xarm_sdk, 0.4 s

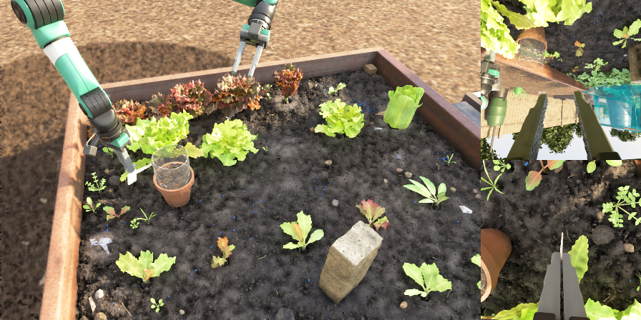R 89 -193 258, 9 8 -99, -100 4 -9, 1. L 313 106 495, 12 -86 -50, 97 21 -13, 36. Base. Camera 719 -665 1000, -34 63 -70, 88 47 0
right.set_servo_cartesian([88.7, -192.6, 258.2, -174.8, 4.9, -91.6])
right.set_gripper_position(8)
left.set_servo_cartesian([313.2, 106.1, 495.1, -165.6, 59.0, 114.7])
left.set_gripper_position(382)
base.move(0.0, 0.0, 0.0)

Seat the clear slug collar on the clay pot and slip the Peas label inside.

right.set_servo_cartesian([93.3, -222.4, 316.3, -174.2, -1.7, -81.3])
right.set_gripper_position(9)
left.set_servo_cartesian([313.1, 106.3, 495.1, -165.6, 59.0, 114.7])
base.move(-0.1, 0.1, 0.0)
